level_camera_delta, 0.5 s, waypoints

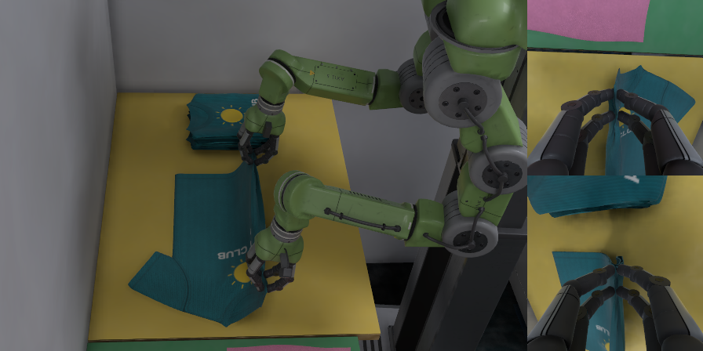R 49 1202 1294, -19 98 -2, 98 19 7, 1, tips 18 -6 146, 18 10 146, -18 9 147, -18 -8 147. L 75 1201 923, -20 98 -2, -98 -20 -7, 1, tips 18 8 147, 18 -9 146, -18 -7 146, -18 10 147. Base. Camera 1293, 4 70 71, 100 -6 0

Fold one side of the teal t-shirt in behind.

R524524502500500508499t500530479i500458469m500457467r500542467 L525524501499500508499t500469479i500542468m500542467r500456467
